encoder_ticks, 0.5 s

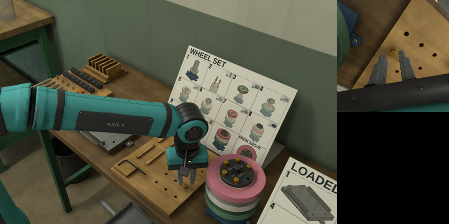R joints 49 -8 117 0 71 -80, 388 -375 873, 0 0 -100, -52 85 0, 24. Base. Camera -211 -608 1644, 70 34 -62, 44 -90 0
2604,1956,3381,2047,2850,1136,24,0,0,2048

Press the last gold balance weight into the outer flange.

2605,1962,3398,2048,2827,1135,24,0,0,2048
